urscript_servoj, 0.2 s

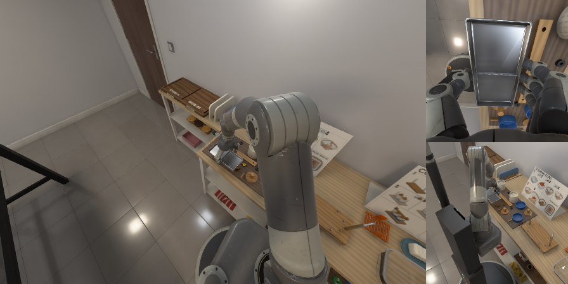R joints -52 36 -7 103 -7 48 38, 440 398 101, 1 0 -100, 99 -15 1, 98, tips 0 -63 176, 30 58 178, 0 58 178, -30 59 178. Torso joints 833. Base. Camera 3 199 835, 51 34 -79, 55 -83 0
servoj([-0.9044, 0.6336, -0.1199, 1.7920, -0.1171, 0.8338, 0.6636])
rq_move(91)
set_thumb([0.000, -0.063, 0.176])
set_index([0.030, 0.058, 0.178])
set_middle([0.000, 0.058, 0.178])
set_ring([-0.030, 0.059, 0.178])
set_torso([0.833])
set_base([0.000, 0.000, 0.0000])

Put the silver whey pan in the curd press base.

servoj([-0.8697, 0.5144, -0.1291, 1.9228, -0.1258, 0.8281, 0.6242])
rq_move(116)
set_thumb([0.000, -0.057, 0.176])
set_index([0.030, 0.054, 0.178])
set_middle([0.000, 0.054, 0.178])
set_ring([-0.030, 0.057, 0.178])
set_base([0.000, 0.000, 0.0002])
